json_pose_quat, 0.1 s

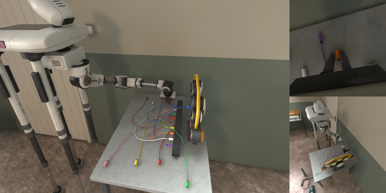R 746 344 771, 0 49 -87, 100 -1 0, 22. Base. Camera 843 -855 1517, -20 84 -50, 98 22 -3
{"arm": {"position": [0.746, 0.344, 0.771], "rotation": [0.181, -0.689, -0.678, -0.181], "gripper": 0.022}, "base": [0.000, 0.000, 0.000]}

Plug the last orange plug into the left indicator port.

{"arm": {"position": [0.746, 0.344, 0.763], "gripper": 0.017}}
